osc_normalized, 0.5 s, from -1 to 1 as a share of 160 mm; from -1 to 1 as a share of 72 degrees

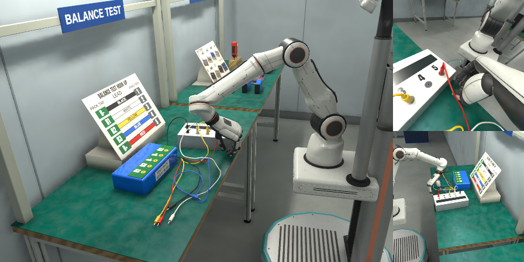R 485 67 43, 14 -26 -96, -96 -29 -6, 7, tips 22 52 176, 30 90 178, 5 69 178, -18 70 173, -39 72 155. Base. Camera 229 1411 756, 26 -87 -42, -96 -26 -5

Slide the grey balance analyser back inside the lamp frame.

[0.104, 0.041, 0.002, 0.000, 0.000, 0.000, 0.96, 0.000, 0.000, 0.000, 0.000, -0.046, 0.000, 0.000, 0.000, 0.000, 0.000, 0.000, 0.000, 0.000, 0.000, 0.000, 0.000, 0.000, 0.000]
